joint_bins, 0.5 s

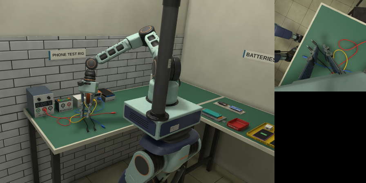R joints 33 72 63 108 -58 53 -77, 421 180 85, -22 25 -94, 73 68 1, 21. Torso joints 399. Base. Camera -620 714 657, 71 -61 -34, -63 -77 8

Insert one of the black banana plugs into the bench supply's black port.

128 132 132 133 122 154 70 38 128 128 128 128
